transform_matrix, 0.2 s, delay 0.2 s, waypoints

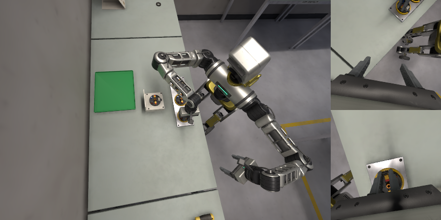R 346 -11 41, 10 16 -98, 86 -51 0, 17. L 379 306 177, 0 -42 -91, -100 -1 0, 84. Base. Camera 700 60 953, -29 -21 -93, -77 63 10
right matrix: 0.498 0.862 0.096 0.346 0.846 -0.508 0.164 -0.011 0.190 0.000 -0.982 0.041; gripper: 0.017
left matrix: 0.004 -1.000 0.003 0.379 -0.908 -0.005 -0.419 0.306 0.419 -0.001 -0.908 0.177; gripper: 0.084
base: 0.000 0.000 0.000

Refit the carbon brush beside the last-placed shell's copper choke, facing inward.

right matrix: 0.498 0.861 0.099 0.346 0.844 -0.508 0.172 -0.011 0.198 -0.002 -0.980 0.040; gripper: 0.000
left matrix: -0.003 -1.000 -0.001 0.379 -0.907 0.003 -0.420 0.306 0.420 0.000 -0.907 0.177
